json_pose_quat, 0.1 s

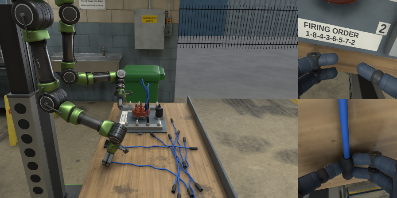R 341 -230 4, -36 -5 -93, -7 -99 8, 11, tips 0 -14 128, 12 14 130, -12 13 130. L 360 254 103, -3 -2 -100, 11 -99 2, 26, tips 0 22 129, 12 -21 131, -12 -21 131. Base. Camera 555 -1206 750, 1 93 -36, 100 0 1
{"right": {"position": [0.341, -0.230, 0.004], "rotation": [0.034, 0.982, -0.044, -0.181], "gripper": 0.011, "thumb": [0.000, -0.014, 0.128], "index": [0.012, 0.014, 0.130], "middle": [-0.012, 0.013, 0.130]}, "left": {"position": [0.360, 0.254, 0.103], "rotation": [0.010, 0.998, 0.056, -0.016], "gripper": 0.026, "thumb": [0.000, 0.022, 0.129], "index": [0.012, -0.021, 0.131], "middle": [-0.012, -0.021, 0.131]}, "base": [0.000, 0.000, 0.000]}

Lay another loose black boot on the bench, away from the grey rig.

{"right": {"position": [0.342, -0.230, 0.004], "gripper": 0.009, "thumb": [0.000, -0.015, 0.128], "index": [0.012, 0.015, 0.130], "middle": [-0.012, 0.014, 0.130]}, "left": {"index": [0.012, -0.021, 0.130], "middle": [-0.012, -0.021, 0.130]}}
